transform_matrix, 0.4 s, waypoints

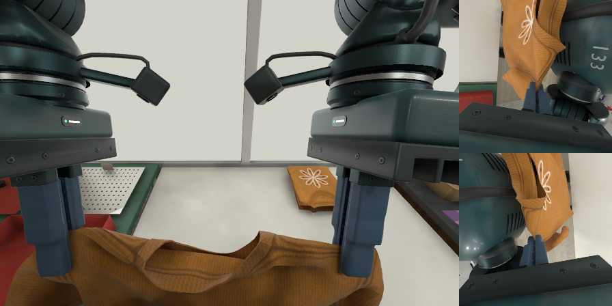R 205 -100 1194, -49 8 -87, 87 2 -49, 3. L 206 138 1194, -50 -7 -87, -87 2 49, 3. Base. Head 0 35. Camera 118 0 1357, 82 0 -57, 0 -100 0
right matrix: 0.021 0.871 -0.491 0.205 0.997 0.021 0.081 -0.100 0.081 -0.491 -0.868 1.194; gripper: 0.003
left matrix: 0.014 -0.869 -0.495 0.206 -0.997 0.025 -0.071 0.138 0.074 0.495 -0.866 1.194; gripper: 0.003
base: 0.000 0.000 0.000
head: -0.001 0.612

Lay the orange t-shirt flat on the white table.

right matrix: 0.038 0.563 -0.826 0.205 0.997 0.040 0.073 -0.101 0.074 -0.826 -0.559 1.139; gripper: 0.000
left matrix: 0.028 -0.555 -0.831 0.205 -0.997 0.042 -0.062 0.140 0.070 0.831 -0.552 1.138; gripper: 0.001
